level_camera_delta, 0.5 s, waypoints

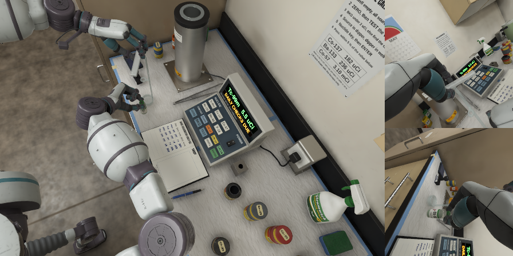R -168 801 504, 69 71 17, -16 -8 98, 4, tips 22 41 153, 24 75 155, 9 56 79. L -159 614 588, 52 85 0, -85 52 5, 20, tips 22 -36 153, 30 -76 155, 6 -77 154. Camera 921, 5 90 44, 100 -6 0

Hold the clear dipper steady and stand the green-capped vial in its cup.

R499501510500500500496t501515496i502486495m500500500 L500502500500500500486t501494499i500505498m500501500
